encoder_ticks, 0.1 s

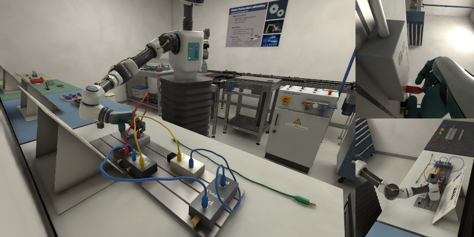R joints 12 60 57 129 -86 -154, 427 -495 61, 78 30 -55, -23 95 19, 12, tips 17 27 107, 17 67 108, 6 43 74, -10 40 68, -21 40 59. Torso joints 434. Base. Camera 1033 -638 385, -81 44 -38, 47 88 0
2181,2729,2691,3520,1067,293,12,17,27,107,17,67,108,6,43,74,-10,40,68,-21,40,59,434,0,0,2048

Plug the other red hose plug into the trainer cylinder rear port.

2104,2795,2743,3606,1088,298,12,17,28,106,17,67,107,6,44,73,-9,40,69,-21,40,59,434,0,0,2048
